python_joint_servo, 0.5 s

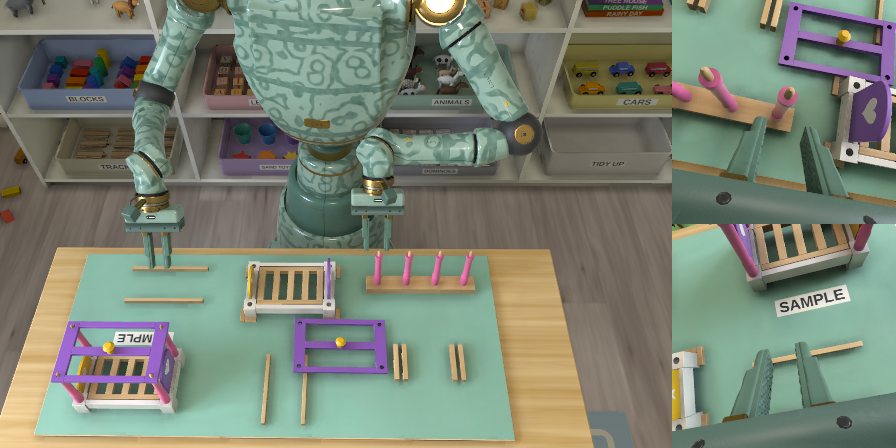R joints 15 30 -15 108 50 -87 -140, 509 -280 150, 57 9 -82, 14 -99 -1, 23. L joints 43 43 -83 127 43 -108 -55, 383 168 130, 56 7 -83, 15 -99 1, 33. Torso joints 382. Base. Camera 1188 224 1273, -59 -11 -80, -15 99 -2
right.servo_j([0.254, 0.532, -0.263, 1.891, 0.881, -1.517, -2.442])
right.gripper.move(0.023)
left.servo_j([0.749, 0.754, -1.442, 2.216, 0.750, -1.880, -0.954])
left.gripper.move(0.033)
torso.move(0.382)
base.move(0.000, 0.000, 0.000)

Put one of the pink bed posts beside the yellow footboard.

right.servo_j([0.255, 0.531, -0.263, 1.890, 0.880, -1.517, -2.442])
left.servo_j([0.757, 0.754, -1.454, 2.154, 0.717, -1.800, -0.995])
